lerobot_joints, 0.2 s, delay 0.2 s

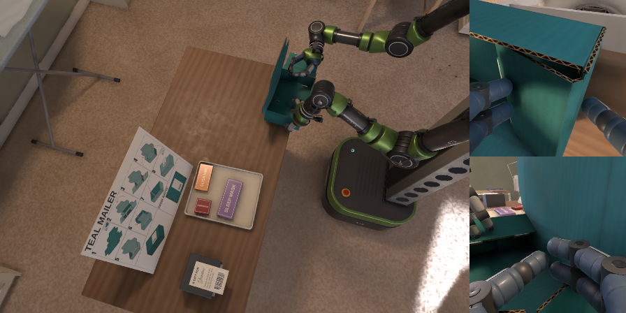R joints 12 18 58 81 -109 -19, 604 -92 82, 52 85 -1, 85 -52 9, 0, tips 0 -8 145, 12 8 147, -12 8 146. L joints -13 8 104 -20 -97 -76, 574 98 65, 33 -40 -85, 10 91 -40, 60, tips 0 39 146, 12 -39 147, -12 -38 147. Torso joints 631. Base. Camera 602 766 1197, 11 -36 -93, -96 -27 -1
{"right_j1.pos": 11.9, "right_j2.pos": 18.3, "right_j3.pos": 58.0, "right_j4.pos": 81.0, "right_j5.pos": -108.8, "right_j6.pos": -19.3, "right_grip.pos": 0, "right_thumb_x.pos": 0.0, "right_thumb_y.pos": -8.1, "right_thumb_z.pos": 144.6, "right_index_x.pos": 11.5, "right_index_y.pos": 8.4, "right_index_z.pos": 146.7, "right_middle_x.pos": -11.5, "right_middle_y.pos": 8.4, "right_middle_z.pos": 145.8, "left_j1.pos": -13.3, "left_j2.pos": 8.4, "left_j3.pos": 104.0, "left_j4.pos": -20.2, "left_j5.pos": -96.8, "left_j6.pos": -76.2, "left_grip.pos": 48, "left_thumb_x.pos": 0.0, "left_thumb_y.pos": 39.0, "left_thumb_z.pos": 145.7, "left_index_x.pos": 11.5, "left_index_y.pos": -38.9, "left_index_z.pos": 146.7, "left_middle_x.pos": -11.5, "left_middle_y.pos": -37.7, "left_middle_z.pos": 146.5, "t1.pos": 630.6, "forward.pos": 0.0, "left.pos": 0.0, "turn_left.pos": 0.0}

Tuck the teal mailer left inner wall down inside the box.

{"right_j1.pos": 11.9, "right_j2.pos": 18.7, "right_j3.pos": 56.4, "right_j4.pos": 80.9, "right_j5.pos": -108.7, "right_j6.pos": -19.9, "right_grip.pos": 1, "right_thumb_x.pos": 0.0, "right_thumb_y.pos": -9.5, "right_thumb_z.pos": 145.2, "right_index_x.pos": 11.5, "right_index_y.pos": 9.3, "right_index_z.pos": 146.7, "right_middle_x.pos": -11.5, "right_middle_y.pos": 7.8, "right_middle_z.pos": 146.1, "left_j1.pos": -18.0, "left_j2.pos": 10.9, "left_j3.pos": 99.4, "left_j4.pos": -29.9, "left_j5.pos": -99.5, "left_j6.pos": -75.0, "left_grip.pos": 41, "left_thumb_x.pos": 0.0, "left_thumb_y.pos": 34.5, "left_thumb_z.pos": 145.7, "left_index_x.pos": 11.5, "left_index_y.pos": -38.8, "left_index_z.pos": 145.7, "left_middle_x.pos": -11.5, "left_middle_y.pos": -31.2, "left_middle_z.pos": 146.6, "t1.pos": 630.0, "forward.pos": 0.1, "left.pos": -0.1, "turn_left.pos": 0.0}
